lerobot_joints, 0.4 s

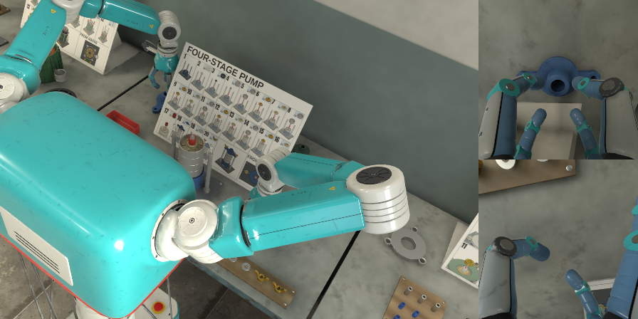R joints 117 79 -125 140 91 -56 39, 310 -282 61, 0 1 -100, 81 59 0, 30, tips 0 -22 111, 96 0 108, 0 21 111, -96 0 109. L joints 105 49 -109 79 -65 67 88, 551 232 78, 0 0 -100, 68 73 0, 48, tips 0 31 123, 31 0 123, 0 -31 123, -31 0 123. Torso joints 365. Base. Camera -333 -505 1004, 61 30 -74, 56 -82 13
{"right_j1.pos": 116.8, "right_j2.pos": 78.7, "right_j3.pos": -125.0, "right_j4.pos": 140.3, "right_j5.pos": 91.1, "right_j6.pos": -55.6, "right_j7.pos": 39.1, "right_grip.pos": 24, "right_thumb_x.pos": 0.0, "right_thumb_y.pos": -21.7, "right_thumb_z.pos": 111.1, "right_index_x.pos": 96.2, "right_index_y.pos": 0.0, "right_index_z.pos": 108.3, "right_middle_x.pos": 0.0, "right_middle_y.pos": 21.4, "right_middle_z.pos": 111.3, "right_ring_x.pos": -96.1, "right_ring_y.pos": 0.0, "right_ring_z.pos": 108.7, "left_j1.pos": 104.9, "left_j2.pos": 49.3, "left_j3.pos": -109.2, "left_j4.pos": 79.5, "left_j5.pos": -64.6, "left_j6.pos": 67.3, "left_j7.pos": 88.5, "left_grip.pos": 38, "left_thumb_x.pos": 0.0, "left_thumb_y.pos": 30.7, "left_thumb_z.pos": 122.9, "left_index_x.pos": 30.7, "left_index_y.pos": 0.0, "left_index_z.pos": 123.1, "left_middle_x.pos": 0.0, "left_middle_y.pos": -30.7, "left_middle_z.pos": 122.8, "left_ring_x.pos": -30.8, "left_ring_y.pos": 0.0, "left_ring_z.pos": 123.1, "t1.pos": 364.7, "forward.pos": 0.0, "left.pos": 0.0, "turn_left.pos": 0.0}

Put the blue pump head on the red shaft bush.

{"right_j1.pos": 116.6, "right_j2.pos": 78.5, "right_j3.pos": -125.0, "right_j4.pos": 140.2, "right_j5.pos": 90.9, "right_j6.pos": -55.5, "right_j7.pos": 39.2, "right_grip.pos": 24, "right_thumb_x.pos": 0.0, "right_thumb_y.pos": -21.6, "right_thumb_z.pos": 111.1, "right_index_x.pos": 96.1, "right_index_y.pos": 0.0, "right_index_z.pos": 108.5, "right_middle_x.pos": 0.0, "right_middle_y.pos": 21.2, "right_middle_z.pos": 110.7, "right_ring_x.pos": -96.1, "right_ring_y.pos": 0.0, "right_ring_z.pos": 108.9, "left_j1.pos": 104.3, "left_j2.pos": 48.4, "left_j3.pos": -111.3, "left_j4.pos": 79.7, "left_j5.pos": -64.3, "left_j6.pos": 64.6, "left_j7.pos": 89.3, "left_grip.pos": 38, "left_thumb_x.pos": 0.0, "left_thumb_y.pos": 30.8, "left_thumb_z.pos": 122.9, "left_index_x.pos": 30.8, "left_index_y.pos": 0.0, "left_index_z.pos": 123.0, "left_middle_x.pos": 0.0, "left_middle_y.pos": -30.8, "left_middle_z.pos": 122.8, "left_ring_x.pos": -30.9, "left_ring_y.pos": 0.0, "left_ring_z.pos": 123.1, "t1.pos": 365.5, "forward.pos": 0.2, "left.pos": 0.0, "turn_left.pos": 0.0}
